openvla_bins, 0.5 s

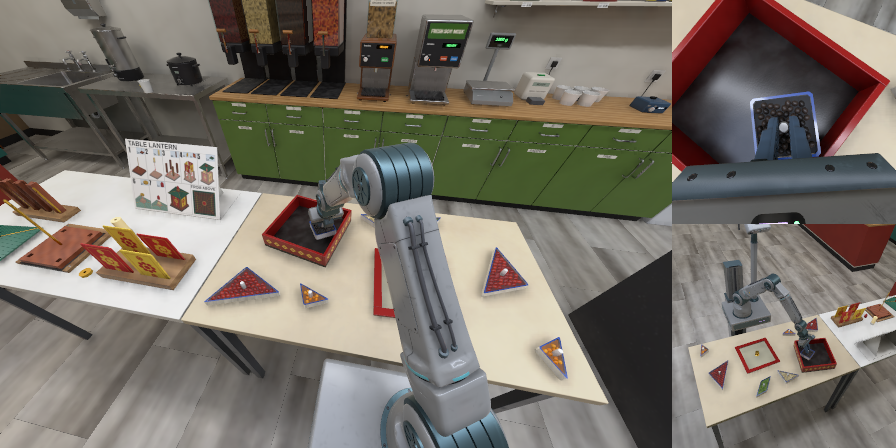R -51 -5 895, -16 32 93, 94 -23 24, 12. Base. Camera 1566, 0 -71 -71

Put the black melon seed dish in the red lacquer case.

129 140 140 128 128 128 0 128 128 128
